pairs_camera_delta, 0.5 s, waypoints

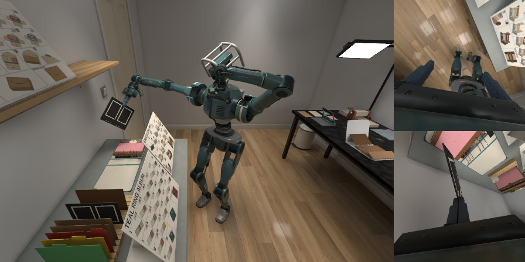R -524 -193 1272, -38 91 -18, 82 23 -52, 0. L 111 -108 957, -2 87 50, -75 -34 57, 110. Base. Camera 1649, 2 -87 -50

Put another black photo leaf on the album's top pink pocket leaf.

R: position x=+4 y=+33 z=+13 rotation rx=-21.7 ry=+22.0 rz=-19.9 grip=-1 | L: position x=+0 y=+0 z=+0 rotation rx=+0.0 ry=+0.0 rz=-0.1 | base forward=+0 left=+0 turn_left=+0.0
